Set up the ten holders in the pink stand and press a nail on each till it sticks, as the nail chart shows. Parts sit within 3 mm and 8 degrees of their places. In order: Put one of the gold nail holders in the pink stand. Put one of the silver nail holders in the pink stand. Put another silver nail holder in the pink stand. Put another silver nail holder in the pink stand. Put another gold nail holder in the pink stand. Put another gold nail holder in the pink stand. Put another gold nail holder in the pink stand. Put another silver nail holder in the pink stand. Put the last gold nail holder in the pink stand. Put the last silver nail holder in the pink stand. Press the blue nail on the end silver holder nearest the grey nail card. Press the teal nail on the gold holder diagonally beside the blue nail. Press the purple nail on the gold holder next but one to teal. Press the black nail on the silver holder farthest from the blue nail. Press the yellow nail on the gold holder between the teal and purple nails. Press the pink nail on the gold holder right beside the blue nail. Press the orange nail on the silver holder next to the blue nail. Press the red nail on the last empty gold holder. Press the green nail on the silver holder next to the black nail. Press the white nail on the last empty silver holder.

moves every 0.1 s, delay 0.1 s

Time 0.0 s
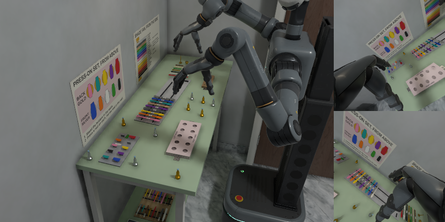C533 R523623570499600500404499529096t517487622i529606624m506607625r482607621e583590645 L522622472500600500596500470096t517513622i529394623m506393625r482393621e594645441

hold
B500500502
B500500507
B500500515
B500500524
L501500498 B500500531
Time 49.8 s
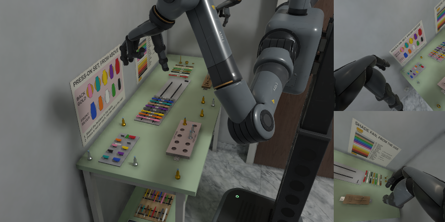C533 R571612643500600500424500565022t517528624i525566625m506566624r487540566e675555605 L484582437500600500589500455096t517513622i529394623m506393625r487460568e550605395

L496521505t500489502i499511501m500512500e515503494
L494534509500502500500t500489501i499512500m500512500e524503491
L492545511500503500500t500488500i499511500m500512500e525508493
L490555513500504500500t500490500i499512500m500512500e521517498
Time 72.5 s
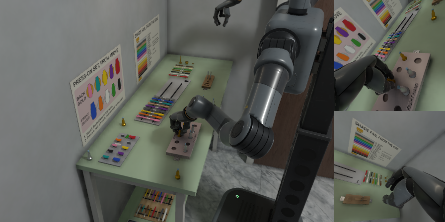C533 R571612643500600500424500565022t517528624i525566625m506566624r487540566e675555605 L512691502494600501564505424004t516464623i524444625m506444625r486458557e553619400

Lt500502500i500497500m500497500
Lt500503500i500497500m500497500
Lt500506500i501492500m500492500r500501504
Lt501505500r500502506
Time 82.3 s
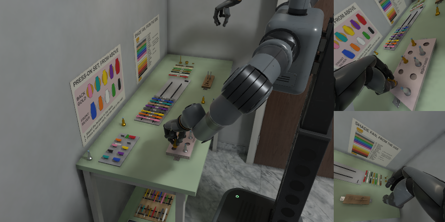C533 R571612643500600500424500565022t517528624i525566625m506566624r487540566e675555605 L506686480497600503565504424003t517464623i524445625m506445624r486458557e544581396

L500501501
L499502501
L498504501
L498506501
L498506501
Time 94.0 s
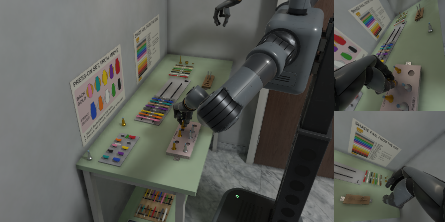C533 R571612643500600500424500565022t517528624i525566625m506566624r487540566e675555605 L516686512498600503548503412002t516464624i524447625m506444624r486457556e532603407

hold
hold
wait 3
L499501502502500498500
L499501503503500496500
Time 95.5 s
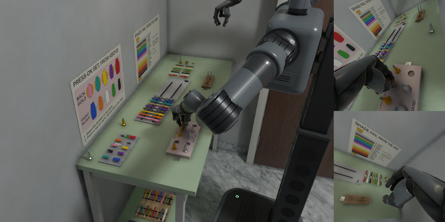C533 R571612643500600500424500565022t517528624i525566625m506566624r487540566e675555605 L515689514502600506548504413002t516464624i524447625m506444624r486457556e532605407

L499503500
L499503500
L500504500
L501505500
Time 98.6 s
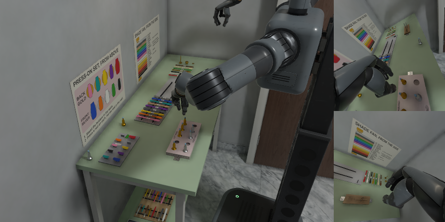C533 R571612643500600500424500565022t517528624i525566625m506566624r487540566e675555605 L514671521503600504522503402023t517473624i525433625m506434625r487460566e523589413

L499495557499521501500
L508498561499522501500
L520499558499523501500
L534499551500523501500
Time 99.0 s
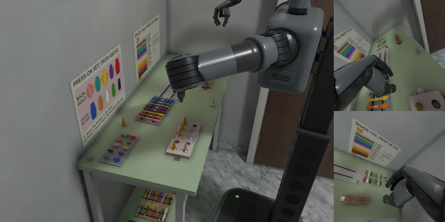C533 R571612643500600500424500565022t517528624i525566625m506566624r487540566e675555605 L514669544503600502491502400023t517473624i525433625m506434625r487460566e509588436

L546499541500523501500
L554499532500523501500e496501546
L555500524500521502500e499501540
L552503517500519501500
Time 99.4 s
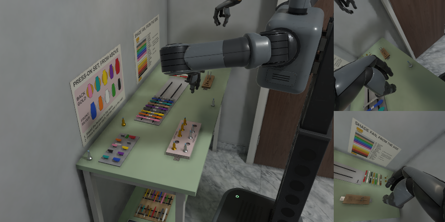C533 R571612643500600500424500566022t517528624i525566625m506566624r487540566e675555605 L533669563502600500457501410023t517473624i525433625m506434625r487460566e505589461

L544508512501516500500
L533512509501510500500
L522516506500505500500
L514520504
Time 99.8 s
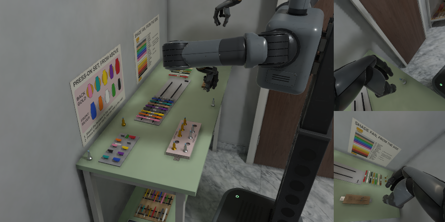C533 R571612643500600500424500566022t517528624i525566625m506566624r487540566e675555605 L553672570500600500437500422023t517473624i525433625m506434625r487460566e506592474

L508521502
L503519500
L501514500
hold
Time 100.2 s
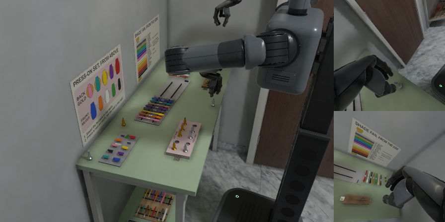C533 R571612643500600500424500565022t517528624i525566625m506566624r487540566e675555605 L557681571500600499436500423023t517473624i525433625m506434625r487460566e508599478

hold
hold
hold
hold
L500508500
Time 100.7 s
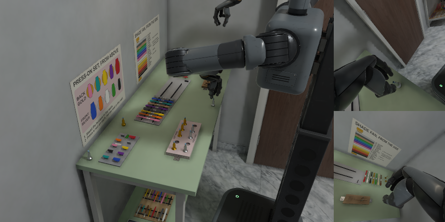C533 R571612643500600500424500565022t517528624i525566625m506566624r487540566e675555605 L557682571500600500436500423023t517473624i525433625m506434625r487460566e509600478

L500516500
L500518500
L500517501e503506504
L500515500
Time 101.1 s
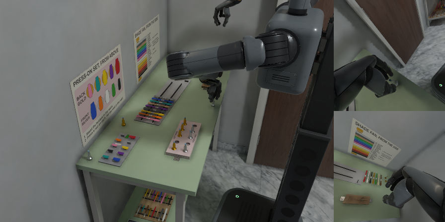C533 R571612643500600500424500565022t517528624i525566625m506566624r487540566e675555605 L557689571500600500436500423023t517473624i525433625m506434625r487460566e510603478

R500500500 L500513500
L500508500
hold
hold
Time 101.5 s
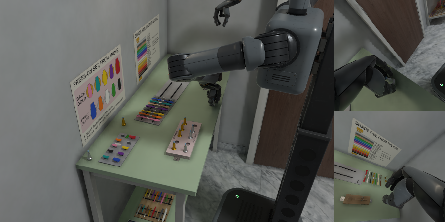C533 R571612643500600500424500565022t517528624i525566625m506566624r487540566e675555605 L557693571500600500436500423023t517473624i525433625m506434625r487460566e511605480

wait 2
Lt500494500i499507500m500506500
hold
Lt500495500i499508499m500506500
Lt500495500i499508499m500506500
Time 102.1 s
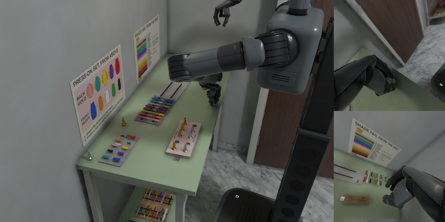C533 R571612643500600500424500565022t517528624i525566625m506566624r487540566e675555605 L557693571500600500436500423013t517468624i525439625m506439625r487460566e511605480

Lt500495500m500506500
Lt500495500i499505500m500506500
Lt500498499i500501499m500501499
Lt500494498i500502499m500502498r500500499
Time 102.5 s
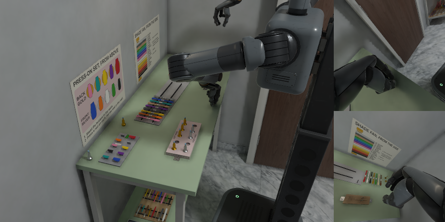C533 R571612643500600500424500565022t517528624i525566625m506566624r487540566e675555605 L557693571500600500436500423004t517465624i524445625m506444626r487460566e511605480

Lt501490496i500504498m500504497r500500497
Lt501489496m500505497
Lt501490497i500505498m500506497r500500497
Lr500500497
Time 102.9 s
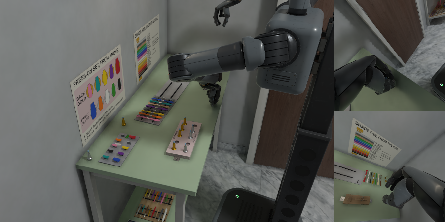C533 R571612643500600500424500565022t517528624i525566625m506566624r487540566e675555605 L557693571500600500436500423002t517463623i524445624m506444624r487460564e511605480

L500498500m500506498r500500497
L500496500r500500497
L500492500
L500487500r500499497
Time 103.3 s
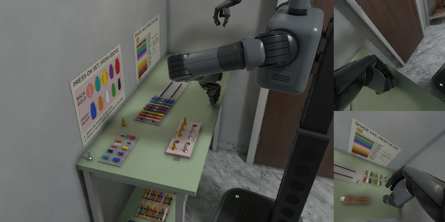C533 R571612643500600500424500565022t517528624i525566625m506566624r487540566e675555605 L557692571500600500436500423002t517464623i524446624m506444625r487460560e511605480

L499478499
L498469498501500500500
L496466493r500499499
L493467485500500499500
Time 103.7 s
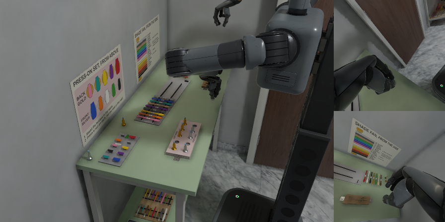C533 R571612643500600500424500565022t517528624i525566625m506566624r487540566e675555605 L556682570500600501436501423002t517464623i524446624m506444625r487459557e509600477

L487472475
L482478466500500499500
L477485457e496477455
L472491448500500499500e501478448
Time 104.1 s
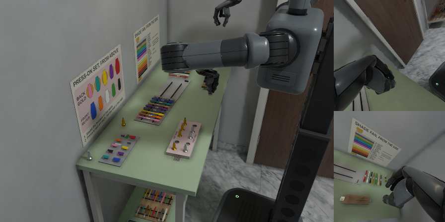C533 R571612643500600500424500565022t517528624i525566625m506566624r487540566e675555605 L550670558501600501436502423002t517464623i524446624m506444625r487458557e505590465

L470498443e506480444
L470503443500500499500
L473507449
L478511458500501499500
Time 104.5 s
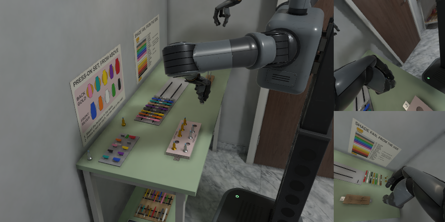C533 R571612643500600500424500565022t517528624i525566625m506566624r487540566e675555605 L537669534502600503436503423002t517464623i524446624m506444625r487458557e507582441

L483515468
L487517477
L491519484
L494522488e501508499
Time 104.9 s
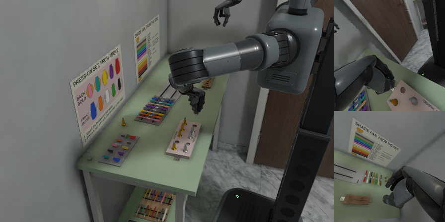C533 R571612643500600500424500565022t517528624i525566625m506566624r487540566e675555605 L530676522503600503436504424002t517463623i524446624m506444625r487458557e512582428

L496523493e498507503
L498521497
L500514499
L500506500
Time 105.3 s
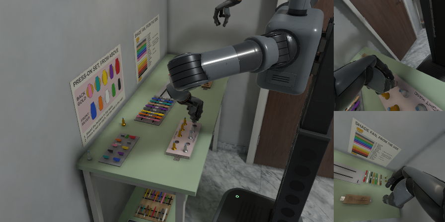C533 R571612643500600500424500565022t517528624i525566625m506566624r487540566e675556605 L529685519503600502436504424002t517463623i524446624m506444625r487458557e512586429

hold
hold
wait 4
L501500501t499491497m500506497r500499499
L502501502
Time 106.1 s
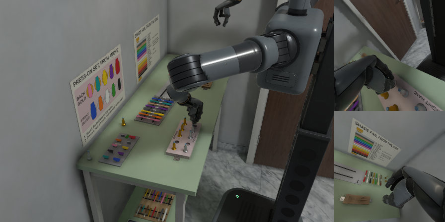C533 R571612643500600500424500565022t517528624i525566625m506566624r487540566e675556605 L529686519502600502436503423002t517463623i524446624m506444625r487458557e512587430

L502504502
L501506502
L500506502
L500505501
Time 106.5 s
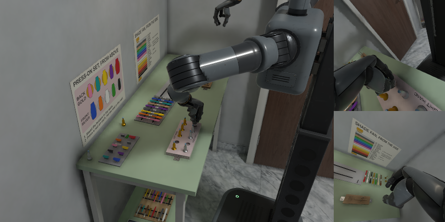C533 R571612643500600500424500565022t517528624i525566625m506566624r487540566e675556605 L529688520503600502436503424002t517464623i524446624m506444625r486457556e511588431

L500503501
L500502501
L500503501
L500503501
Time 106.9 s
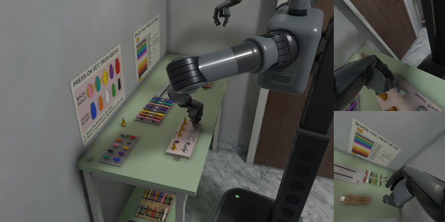C533 R571612643500600500424500565022t517528624i525566625m506566624r487540566e675556605 L529689521502600502436503423002t517464623i524446624m506444625r486457556e511589432

L500504500
L500505499
hold
hold
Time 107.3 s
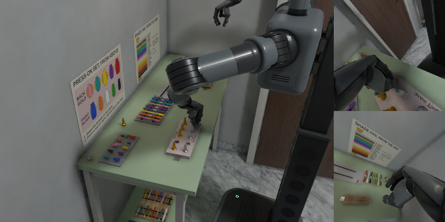C533 R571612643500600500424500565022t517528624i525566625m506566624r487540566e675556605 L529691521503600502436503423002t517464623i524446624m506444625r486457556e511590432

hold
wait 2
Lt500495499i500502500m500503499
Lt499500500i500501500m500501500
Lt500501500i500499500m500499500
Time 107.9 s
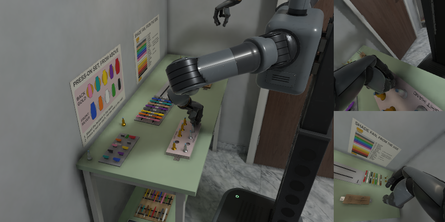C533 R571612643500600500424500565022t517528624i525566625m506566624r487540566e675556605 L529691521503600502436503423003t516464623i524446625m506444625r486457556e511590432

Lt500501500i500498500m500498500
Lt500502500i500497500m500498500
Lt500502500i500497500m500497500
Lt500507500i501491500m500492499r500502504
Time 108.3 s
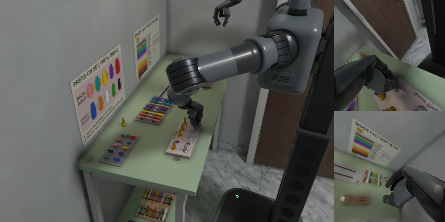C533 R571612643500600500424500565022t517528624i525566625m506566624r487540566e675556605 L529691521502600502436503423008t516466624i524443624m506441625r486457556e511590432

Lt501506500r500503506
Lr500502507
Li500497500r500501506
Lr500500504
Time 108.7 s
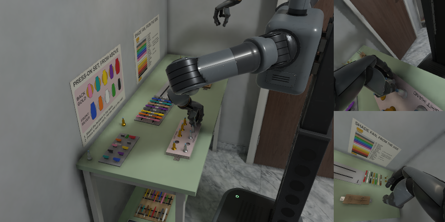C533 R571612643500600500424500565022t517528624i525566625m506566624r487540566e675556605 L529691521502600502436503423021t517472624i525435624m506434624r487460563e511590432

Lr500500503
L500495500499496500500
L500484500498491501500
L500475500497487502500
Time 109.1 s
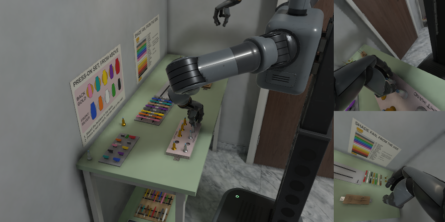C533 R571612643500600500424500565022t517528624i525566625m506566624r487540566e675556605 L529690521502600501439502421022t517473624i525434624m506433624r487460566e511590432

L499470501497484502500
L495470502497483502500
L489473503497483502500
L481477506496482502500
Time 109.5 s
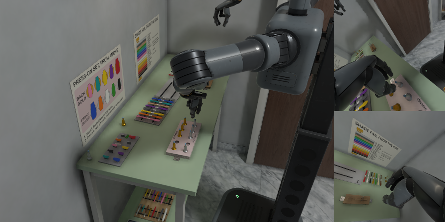C533 R571612643500600500424500565022t517528624i525566625m506566624r487540566e675556605 L527677521499600497459497409022t517473624i525434624m506433624r487460567e514582426

L472481508495480501500
L465486510495478501500e497494504
L460492511495477501500
L457496511494477500500
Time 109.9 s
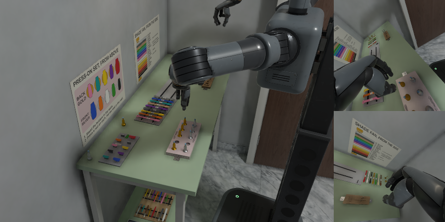C533 R571612643500600500424500565022t517528624i525566625m506566624r487540566e675555605 L514669524499599489490489401022t517473624i525434624m506433624r487460567e514580425

L457499511494476500500
L457500511495476500500
L456501510495476500500
L456500509494476499500
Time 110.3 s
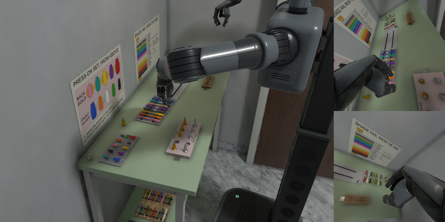C533 R571612643500600500424500565022t517528624i525566625m506566624r487540566e675554605 L496669529506598482526481405022t517473624i525434624m506433624r487460567e511582431

L456500509494477498500e491502524
Re500502499 L459501508495478498500e492501524
L464500506496481499500
L471499503498482500500
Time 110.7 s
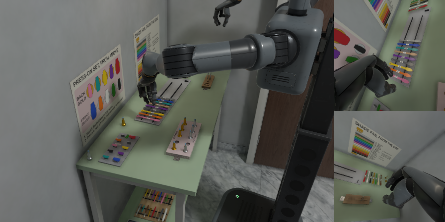C533 R571612643500600500424500566022t517528624i525566625m506566624r487540566e675555605 L477668533516596477555472421022t517473624i525434624m506433624r487460567e507583442

L479501501501479502500
L483500500503477504500
L485500500503477504500
L485499500503477505500
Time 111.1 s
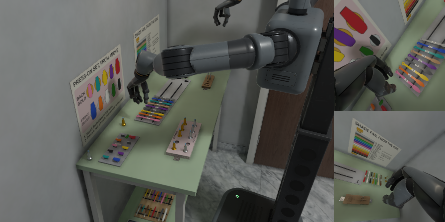C533 R571612643500600500424500565022t517528624i525566625m506566624r487540566e675555605 L468669533520597485578475443022t517473624i525434624m506433624r487460567e506586445

L485500500502476505500e499503505
L485501499502476505500
L486500499502476506500
L486500498501476506500
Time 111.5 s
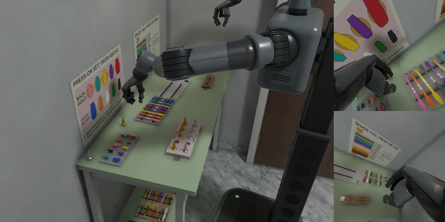C533 R571612643500600500424500565022t517528624i525566625m506566624r487540566e675555605 L461669534517598495595483474022t517473624i525434624m506433624r487460567e506588447

L485500497500476505500
L486500496500476505500
L487500495500476506500e498503515
L487501494499476506500
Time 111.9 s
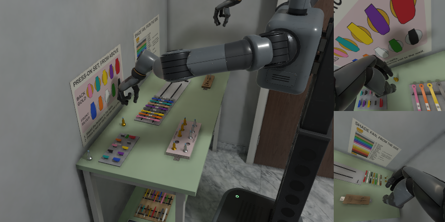C533 R571612643500600500424500565022t517528624i525566625m506566624r487540566e675555605 L455669532510600501599490510022t517473624i525434624m506433624r487460567e506591451

L487503494498476505500
L488507493498478504500
L489509494498481504500
L491514495498487503500
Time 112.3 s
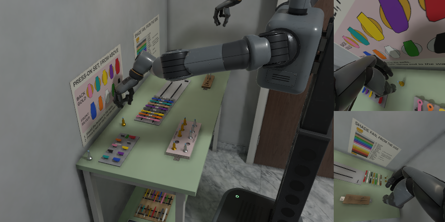C533 R571612643500600500424500565022t517528624i525566625m506566624r487540566e675554605 L449671530502600501590498544022t517473624i525434624m506433624r487460567e506594459

L493520496
L495523497
L497522498
L500515500
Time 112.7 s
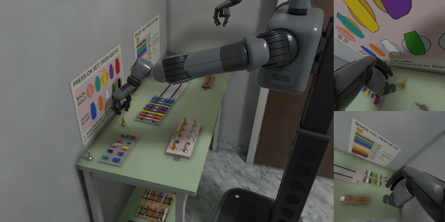C533 R571612643500600500424500565022t517528624i525566625m506566624r487540566e675554605 L446679528500600500586500551022t517473624i525434624m506433624r487460567e507599464

L501507500e500500502
hold
L500499500
hold
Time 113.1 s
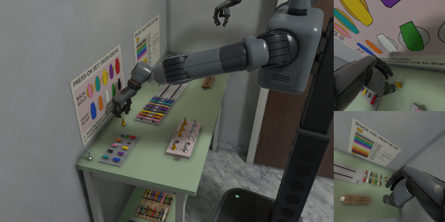C533 R571612643500600500424500565022t517528624i525566625m506566624r487540566e675555605 L446682528500600500586500551022t517473624i525434624m506433624r487460567e507601465

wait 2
L500508500
L500515500
L501518500
L500517500
